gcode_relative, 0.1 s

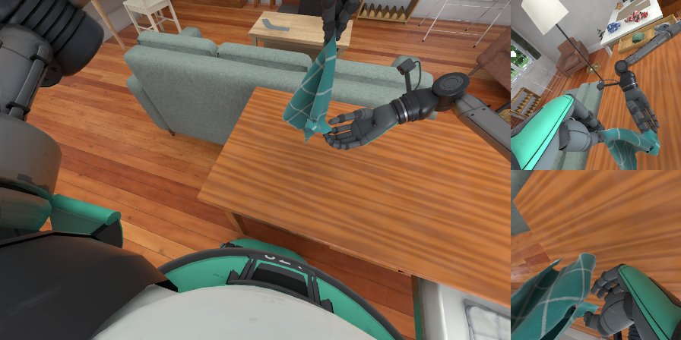R 476 -79 935, -37 93 -1, 17 6 -98, 30, tips 15 24 124, 21 69 125, 4 69 125, -12 70 122, -27 72 109. L 522 -19 1122, 0 -8 -100, -50 86 -7, 0, tips 14 -40 125, 21 -51 126, 4 -51 126, -13 -47 121, -27 -49 110. Base. Head 15 54. Camera 122 19 1277, 46 15 -87, 26 -97 -3

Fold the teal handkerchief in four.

T1 G91 G1 X-0.8 Y1.1 Z0.2 A0.6 B-0.3 C0.0 S30.3
